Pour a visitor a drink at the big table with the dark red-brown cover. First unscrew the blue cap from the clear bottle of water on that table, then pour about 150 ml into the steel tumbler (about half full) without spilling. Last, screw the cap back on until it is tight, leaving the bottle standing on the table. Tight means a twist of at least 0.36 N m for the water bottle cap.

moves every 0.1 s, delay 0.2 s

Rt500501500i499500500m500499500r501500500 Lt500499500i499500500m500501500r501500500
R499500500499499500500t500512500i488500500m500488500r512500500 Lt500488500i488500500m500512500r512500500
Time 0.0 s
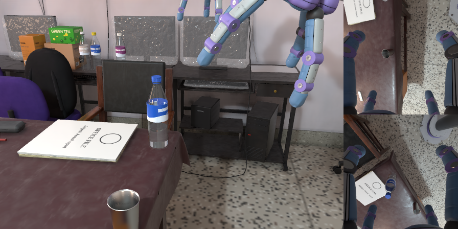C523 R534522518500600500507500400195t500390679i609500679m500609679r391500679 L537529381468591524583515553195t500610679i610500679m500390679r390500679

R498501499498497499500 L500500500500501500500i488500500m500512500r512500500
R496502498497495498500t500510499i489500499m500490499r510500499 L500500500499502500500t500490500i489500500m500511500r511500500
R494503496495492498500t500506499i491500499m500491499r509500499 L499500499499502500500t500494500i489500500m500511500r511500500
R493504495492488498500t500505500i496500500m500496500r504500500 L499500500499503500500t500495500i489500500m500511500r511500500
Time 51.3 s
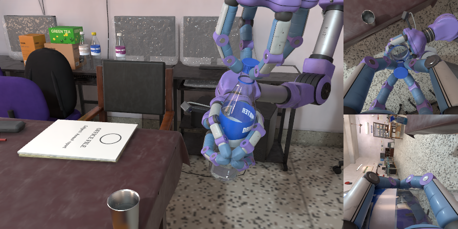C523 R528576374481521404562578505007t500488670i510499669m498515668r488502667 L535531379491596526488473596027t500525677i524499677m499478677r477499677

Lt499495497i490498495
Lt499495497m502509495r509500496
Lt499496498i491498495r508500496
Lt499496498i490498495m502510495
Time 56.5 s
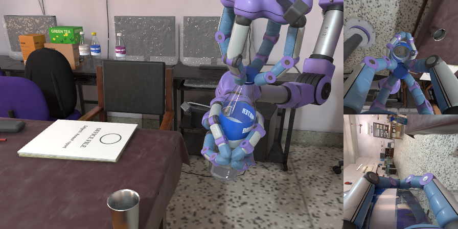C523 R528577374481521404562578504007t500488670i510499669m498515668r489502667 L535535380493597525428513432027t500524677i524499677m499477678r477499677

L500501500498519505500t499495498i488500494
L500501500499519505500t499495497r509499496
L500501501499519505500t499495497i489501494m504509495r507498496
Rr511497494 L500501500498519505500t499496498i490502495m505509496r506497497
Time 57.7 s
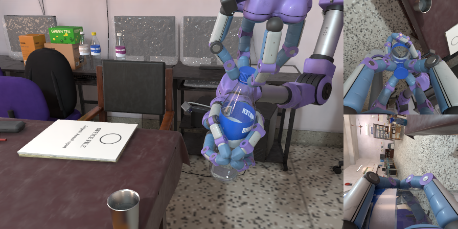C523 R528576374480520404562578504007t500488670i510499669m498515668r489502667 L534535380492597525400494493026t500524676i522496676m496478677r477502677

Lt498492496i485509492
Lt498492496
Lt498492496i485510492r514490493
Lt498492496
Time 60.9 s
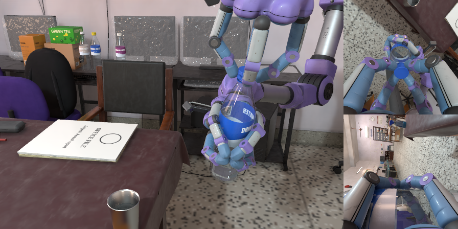C523 R527576374477521405563578502007t500488670i510500669m498515668r489502667 L534535380492597524404486524025t500525677i522498676m497480676r478499676

L500500501500502500500t497476485
Lt497476486m512527482r529497481
Lt497477486
Lt497477486
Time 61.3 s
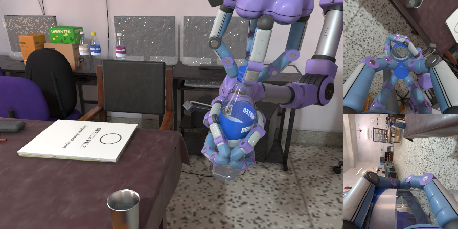C523 R527576374476521405563578501007t500488670i510500669m498515668r489502667 L534535380492597524402487518025t500525677i523499676m499480676r479498676

Lt497476485
Lt497476485i467513477m512526482
Rm504487494r511498495 Lt497476486r529498481
Lt497477486
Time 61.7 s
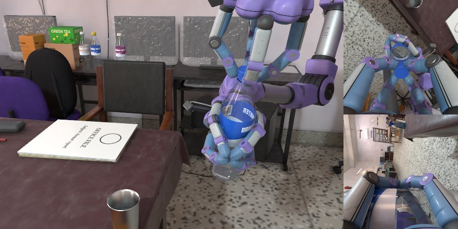C523 R527576374476521405563578501007t500488670i510500669m498515668r489502667 L534535380492597524402487518025t500525677i523499676m499480676r479498676

Lt497477486m513526483
Lt497476486
L500500500500501500500t498483490i475509484m508519488r521498487
Lt499495497i492503496m503506497r507499497
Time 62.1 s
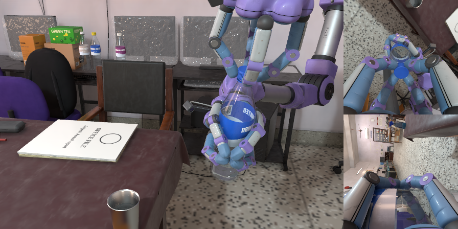C523 R527576374476521405563578501007t500488670i510500669m498515668r488502668 L534535380492597524402487518025t500525677i523499676m499480676r479499676

Lt500501500i501500500m500499500r499500500
Lt500503500i503500500m501497500r497500500
Lt500503500i503501500m501497500r497500500
hold
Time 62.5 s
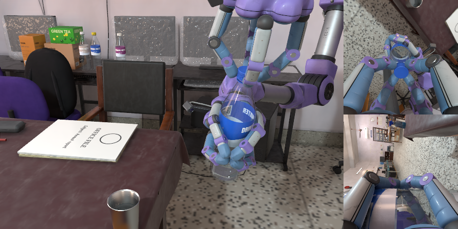C523 R528576374477521405563578502007t500488670i510499669m498515668r488502668 L534535380492597524402488518029t500527677i525498677m497478677r477499677

Lt500500499
Lt500499500
L500499500t500506501i508501501m501490501r491500501
L501493498t500514501i516501501m501482501r483500501
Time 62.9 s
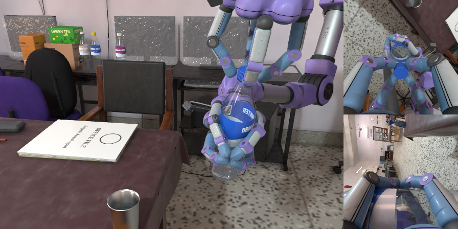C523 R528576374478521405563578503007t500488670i510499669m498515668r488502668 L534535380492597524403487519033t500529676i527499677m498476677r475499677

Rt500510495m503486493r512498494 L502486496t500514502m501482502r484501502
L502480494t500509501i510500501r489501501
R500500502500500500500 L501477494i505500501
R498501507 L501480495
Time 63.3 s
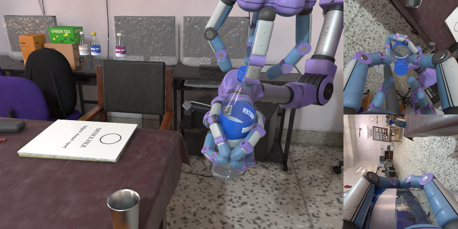C523 R528576374478521405563578503008t500488670i510499669m498515668r488502668 L535531379492597524403487519063t500542678i541500678m499459678r459499678

R495504514499500500500 L502485496t500501500m500498500r498500500
R492506524498500499500 L501492498
R489509534498500499500
R486510542498500499500
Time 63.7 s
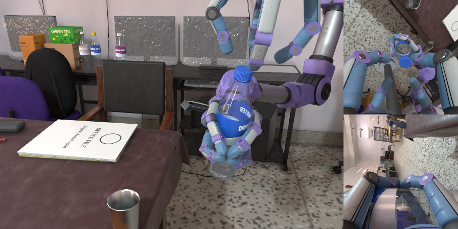C523 R526577378477520405563578501008t500488671i510499669m498515668r488502668 L536524377492597524403487519069t500544679i544500679m500456679r456500678

R483510547497500499500
R482510550496500499500
R482510551496500499500
R481509550496500499500
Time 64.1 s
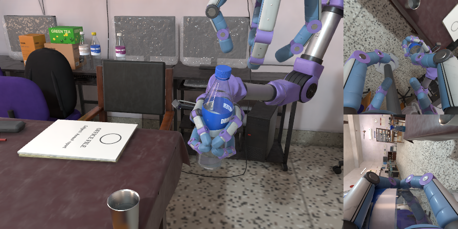C523 R520581396478516404564577498008t500488671i510499669m498515668r488502668 L535524377492597524403487519070t500545679i544500679m500455679r455500678

R480510549497500499500
R480510549497501499500
R479510549496501499500
R478510548496500499500
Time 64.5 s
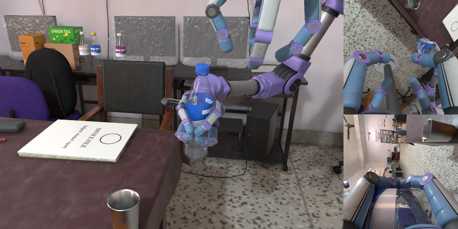C523 R512585417478512403565576494008t500488671i510499669m498515668r488502668 L535524377492597524403487519070t500545679i544500679m500455679r455500678

R478511547496500499500
R477512547497501499500
R476514547497501499500
R476516546496501499500
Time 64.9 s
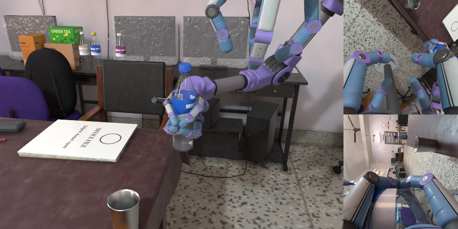C523 R503590438478506403566574490008t500488671i510499669m498515668r488502668 L535524377492597524403487519070t500545679i544500679m500455679r455500678

R475517545496501499500
R474518544497501500500
R475520542498501500500
R478520538498501499500
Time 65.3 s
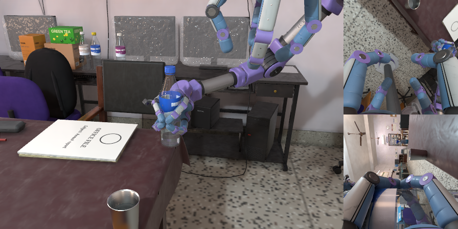C523 R492596458477501403567573485008t500488671i510499669m498515668r488502668 L535524377492597524403487519070t500545679i544500679m500455679r455500678

R481519532
R487516523t500511494i482501489m502486493r514498492
R492513514500500500500
R496509506
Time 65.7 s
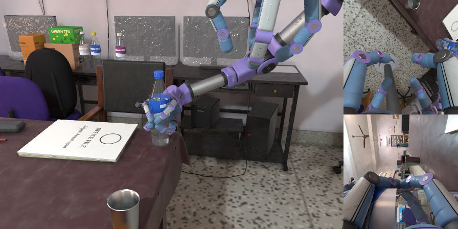C523 R483604474476499403567572482008t500488671i510499669m498515668r488502668 L535524377492597524403487519070t500545679i544500679m500455679r455500678

R498505500
R500502499
hold
hold
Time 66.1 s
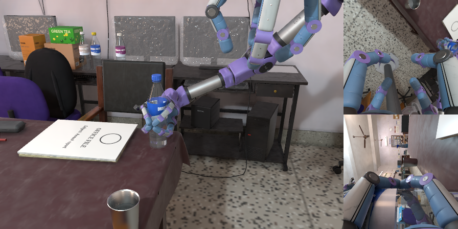C523 R482607476476498403567572482008t500488671i510499669m498515668r489502667 L535524377492597524403487519070t500545679i544500679m500455679r455500678

hold
hold
hold
hold
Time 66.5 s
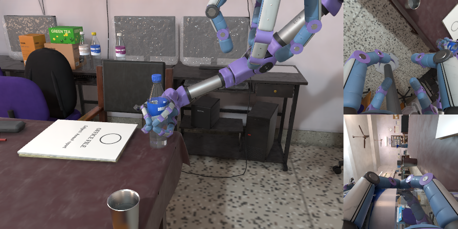C523 R482607476476498403567572482008t500488671i510499669m498515668r489502667 L535524377492597524403487519070t500545679i544500679m500455679r455500678

R500502500
R500503500
R500504499
R500503500
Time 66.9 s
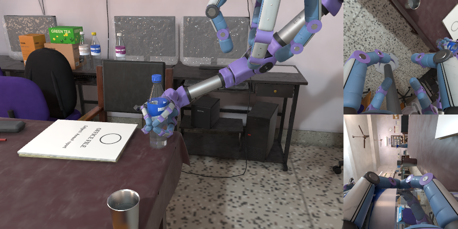C523 R482608476476498403567572482008t500488671i510499669m498515668r489502667 L535524377492597524403487519070t500545679i544500679m500455679r455500678

R500500500
hold
hold
hold
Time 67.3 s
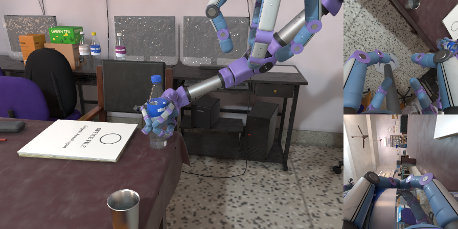C523 R482608476476499403567572483008t500488671i510499669m498515668r488502667 L535524377492597524403487519070t500545679i544500679m500455679r455500678

hold
hold
hold
R500500500499500500500t500508496i486500492m502490495r510499495
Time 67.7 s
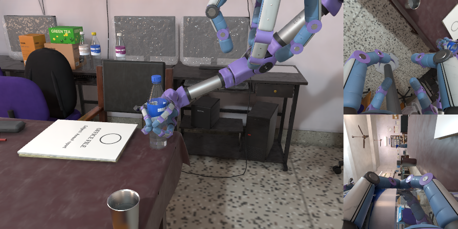C523 R482608476476499403567572482008t500488671i510499669m498515668r488502667 L535524377492597524403487519070t500545679i544500679m500455679r455500678

Rt500503498i495500497m501496498r503500498
Rt500499500i501500500m500501500r499500500
Rt500497500i503500500m500502500r498499500
Rt500496500i504501500m501503500r497499500
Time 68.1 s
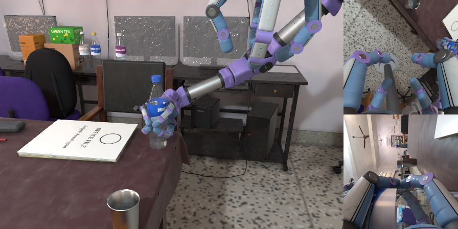C523 R482608476476498403567572482011t500486671i511498670m497517669r487503668 L535524377492597524403487519070t500545679i544500679m500455679r455500678

Rt500479503i526503505m503524506r476497506
Rt500458506i546504508m504545509r457496509
Rt500449504i559503505m504558506r444496507
Rt500458503i548500503m501550503r451499504
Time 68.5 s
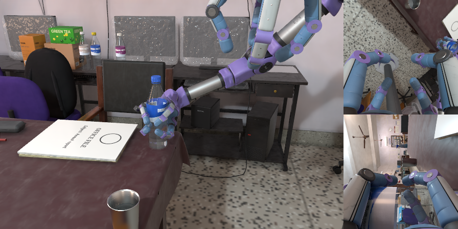C523 R482608476476498403567572482041t500470674i527499673m498532673r472502672 L535524377492597524403487519070t500545679i544500679m500455679r455500678

Rt500468501i537499501m500538500r461500501
Rt500479501m499517500r480501500
Rm500504500
Ri503500500
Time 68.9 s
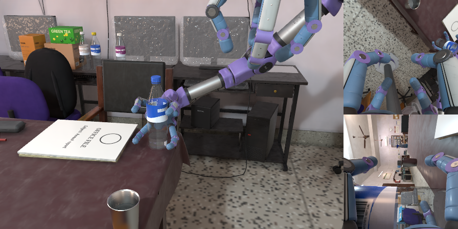C523 R482608476476498403567572482157t500416679i587500679m500592679r412500679 L535524377492597524403487519070t500545679i544500679m500455679r455500678

Rr499500500
hold
hold
hold
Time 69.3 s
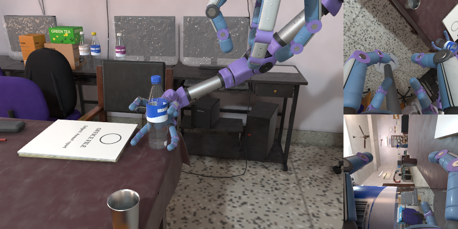C523 R482608476476498403567572482165t500408679i592500679m500593679r408500679 L535524377492597524403487519070t500545679i544500679m500455679r455500678

hold
hold
hold
hold
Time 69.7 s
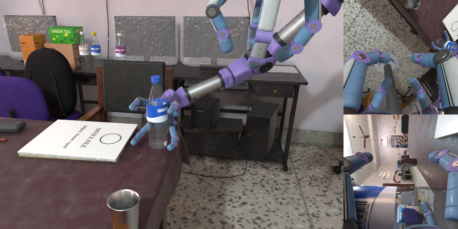C523 R482608476476498403567572482165t500408679i592500679m500593679r408500679 L535524377492597524403487519070t500545679i544500679m500455679r455500678

hold
hold
hold
hold
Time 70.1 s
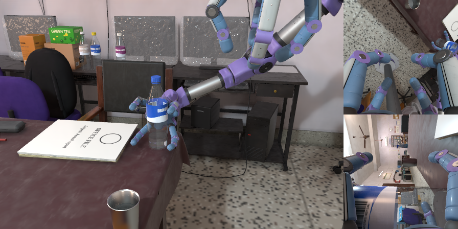C523 R482608476476498403567572482165t500408679i592500679m500593679r408500679 L535524377492597524403487519070t500545679i544500679m500455679r455500678

hold
hold
hold
hold
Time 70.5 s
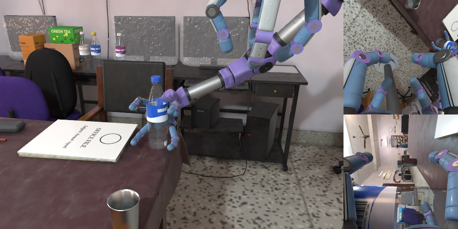C523 R482608476476498403567572482165t500408679i592500679m500593679r408500679 L535524377492597524403487519070t500545679i544500679m500455679r455500678

hold
hold
hold
hold
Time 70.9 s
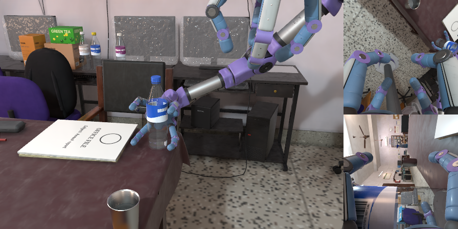C523 R482608476476498403567572482165t500408679i592500679m500593679r408500679 L535524377492597524403487519070t500545679i544500679m500455679r455500678

hold
R500500501500501499500
R500500502
R500500503501501499500
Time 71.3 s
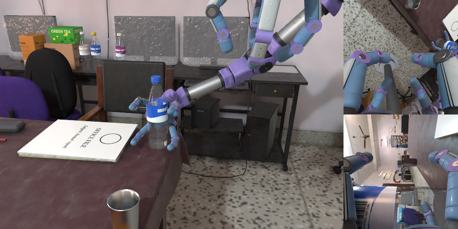C523 R482608476476498403567572482165t500408679i592500679m500593679r408500679 L535524377492597524403487519070t500545679i544500679m500455679r455500678

R499500504
R501500506
R501500507
R502500507500501500500
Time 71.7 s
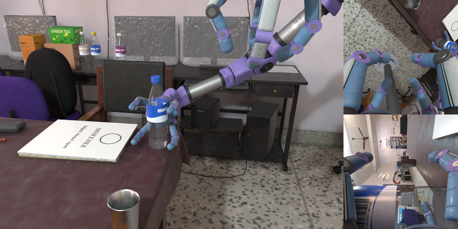C523 R482608478475499403568571481165t500408679i592500679m500593679r408500679 L536524377492597524403487519070t500545679i544500679m500455679r455500678

R502500507
R502501507
R501500508
R502500508
